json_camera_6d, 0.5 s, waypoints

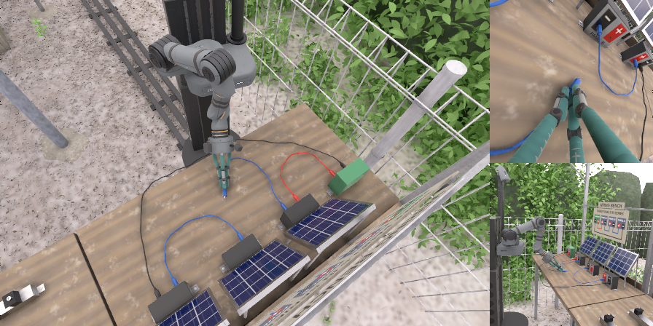R -85 90 1165, 6 98 21, 10 20 -98, 9. Base. Camera 1093, 4 -47 -88
{"arm": {"position": [-0.085, 0.090, 1.165], "rotation": [0.993, -0.080, 0.084, 0.098, 0.199, -0.975], "gripper": 0.009}, "base": [0.000, 0.000, 0.000]}

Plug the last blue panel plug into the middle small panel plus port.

{"arm": {"position": [-0.083, 0.077, 1.127], "rotation": [0.993, -0.081, 0.084, 0.099, 0.206, -0.974], "gripper": 0.000}, "base": [0.000, 0.000, 0.000]}
